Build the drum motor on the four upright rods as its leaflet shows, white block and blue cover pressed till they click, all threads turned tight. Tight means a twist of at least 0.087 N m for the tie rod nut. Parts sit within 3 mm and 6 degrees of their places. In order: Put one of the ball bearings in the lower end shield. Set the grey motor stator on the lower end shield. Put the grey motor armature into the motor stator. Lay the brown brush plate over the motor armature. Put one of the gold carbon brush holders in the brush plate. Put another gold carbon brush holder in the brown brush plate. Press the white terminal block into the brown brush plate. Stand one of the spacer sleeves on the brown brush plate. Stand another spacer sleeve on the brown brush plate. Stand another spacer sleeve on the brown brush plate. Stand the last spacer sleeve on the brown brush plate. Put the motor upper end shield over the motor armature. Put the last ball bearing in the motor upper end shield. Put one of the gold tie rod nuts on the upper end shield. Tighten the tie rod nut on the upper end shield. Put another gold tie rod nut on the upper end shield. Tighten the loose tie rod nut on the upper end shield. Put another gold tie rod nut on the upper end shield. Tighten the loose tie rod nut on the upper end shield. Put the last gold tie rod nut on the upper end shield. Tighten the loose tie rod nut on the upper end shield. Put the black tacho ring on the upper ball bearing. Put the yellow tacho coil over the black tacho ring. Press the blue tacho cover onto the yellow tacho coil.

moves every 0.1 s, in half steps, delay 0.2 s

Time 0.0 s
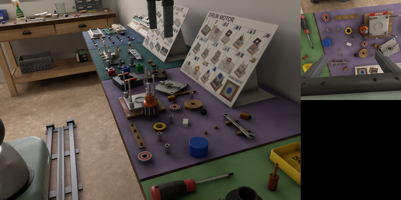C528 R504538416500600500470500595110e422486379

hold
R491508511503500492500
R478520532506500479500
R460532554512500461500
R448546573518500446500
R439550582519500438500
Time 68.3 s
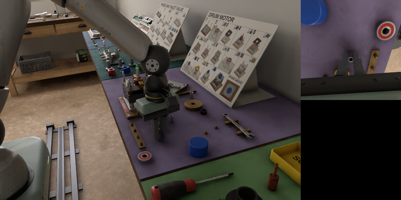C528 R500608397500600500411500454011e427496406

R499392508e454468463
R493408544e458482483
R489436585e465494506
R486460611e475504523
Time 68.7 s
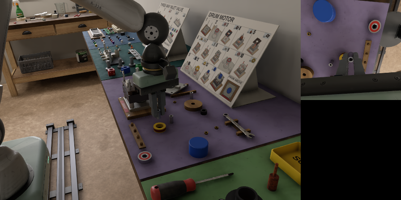C528 R499587401500600501411500454011e417490400

R485472619e482512534
R483478621e486518541
R483478621e487520543
R483476621e493522546
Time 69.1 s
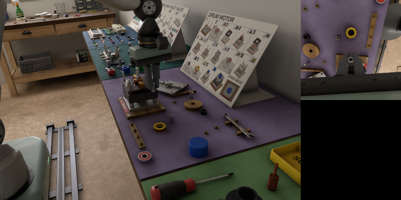C528 R496579427500600500411500454011e412492406

R485476619e497526548
R483478619e499530548
R484482613e503532547
R489500583e504528539
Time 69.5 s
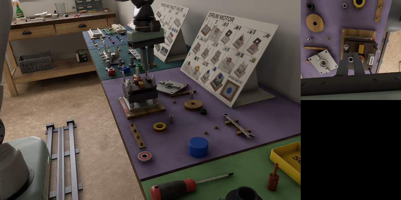C528 R492574453500600500411500454011e411498417

R495516548
R498514520
hold
hold
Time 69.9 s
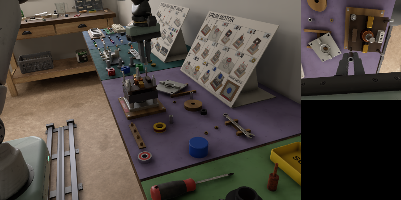C528 R490575466500600500411500454011e412503423

hold
R500510500
R500518500
R500522500
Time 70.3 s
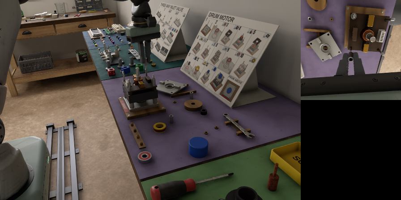C528 R490576466500600500411500454011e412503423

R500520498
R500512500
R500504500
hold
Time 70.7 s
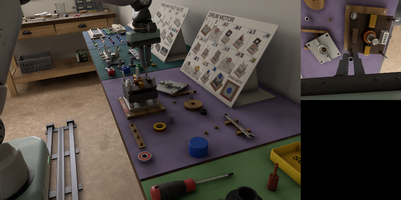C528 R490580466500600500411500454011e412503424

hold
R500518500
R500534500
R500536500
R500524500
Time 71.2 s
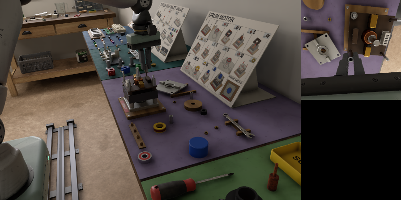C528 R490584466500600500411500454011e412504425

R500512500
R500504500500498500510
hold
hold
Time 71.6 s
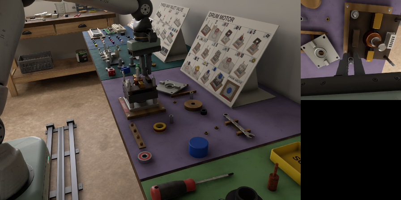C528 R490587466500600500412500453021e413505426

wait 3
R500470500e494498497
R504442500e495492491
R520432498e511494491
R543446495500502500506
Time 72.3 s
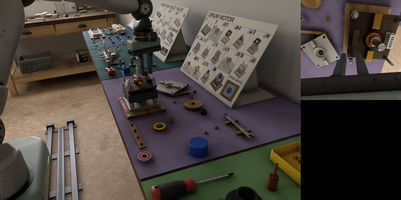C528 R490583466500600500412500453021e412504425

R567498491
R586550489
R596576488
R596576488e580566525
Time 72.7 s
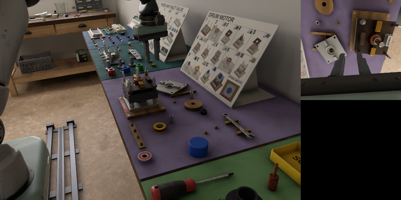C528 R502577464500600500411500454027e423509427

R594576488
R590574490
R572558490
R549540493
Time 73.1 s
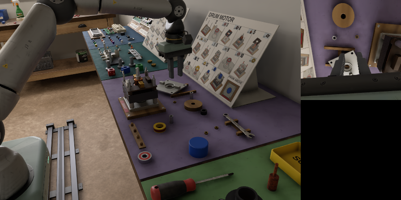C528 R522594462499600500411499454027e441524430

R524520499
R508506501
R500500500
hold
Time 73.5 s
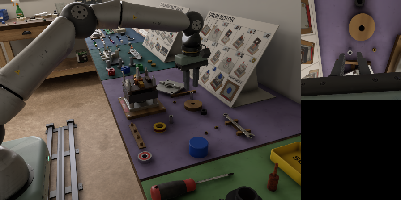C528 R532601461500600500411500453027e448530430

R500504500
R500518500
R500536500
R502540500
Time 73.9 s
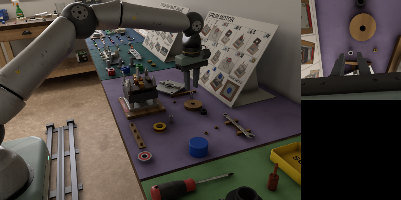C528 R532603461500600500411500454027e448530430

R502532500e501516510
R500518500
hold
R500500500
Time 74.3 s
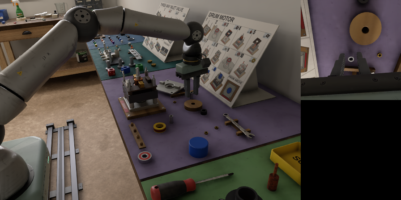C528 R532610461500600500411500454027e448533432

R500500500500500500473
hold
hold
hold
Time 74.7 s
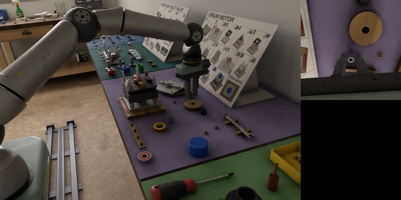C528 R532610461500600500411500454011e448533432

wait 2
R500474500
R496446500
R487420495
R473406489
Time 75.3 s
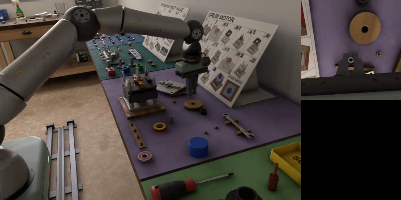C528 R531604461500600500411500454011e447530430

R454406481e449438486
R436418475e431432486
R419436469e420426479
R408450462e413424470
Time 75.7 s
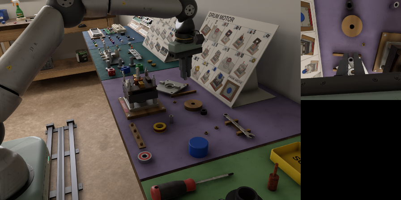C528 R522585457500600501411501454011e437517427

R402460461
R402466459
R402470459
R400472461e421442431
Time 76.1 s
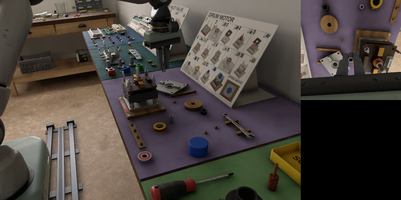C528 R501575448500600501411501454011e417500418

R404478461e430450426
R413492464e446458422
R444514476
R475530489
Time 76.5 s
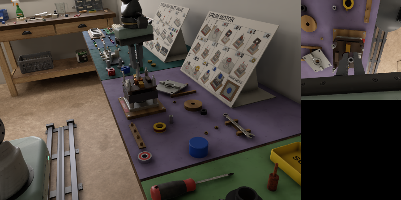C528 R480571440500600501411500454011e402488401

R492524499
R498508500
hold
hold
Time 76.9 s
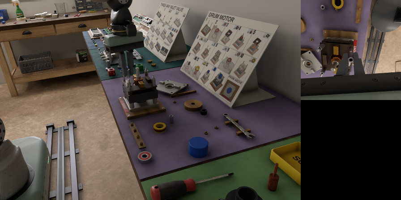C528 R477575438500600500411500454011e401487399

R500510500
R500518500
R500522500
R498520500
R500512500
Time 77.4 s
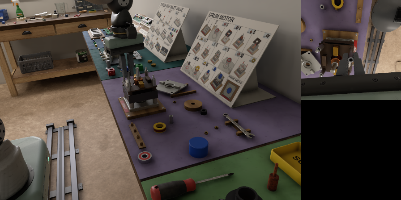C528 R477578439500600500411500454011e401488400

hold
R500500500
hold
R500502500
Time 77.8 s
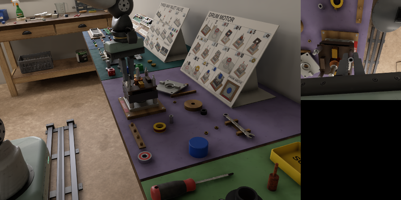C528 R477580438500600500411500454011e401488401

R500518500
R500534500
R500534500
R500524500e500508518
R500512500
